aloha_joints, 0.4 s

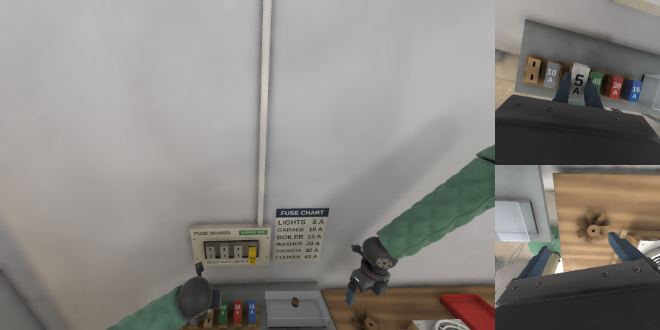R joints -27 127 -25 134 75 -27 54, 413 -526 1025, 0 0 -100, 0 -100 0, 110. L joints 39 33 -68 132 25 -98 64, 555 5 1004, 44 -11 -89, -24 -97 0, 24. Torso joints 869. Camera 151 -29 1668, 90 -25 -35, -27 -96 0
[0.675, 0.572, -1.195, 2.300, 0.437, -1.703, 1.119, 0.22, -0.473, 2.223, -0.438, 2.345, 1.317, -0.475, 0.944, 1.00, 0.869]

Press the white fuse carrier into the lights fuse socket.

[0.675, 0.554, -1.293, 2.368, 0.083, -1.643, 1.178, 0.00, -0.475, 2.223, -0.436, 2.343, 1.319, -0.475, 0.942, 1.00, 0.869]
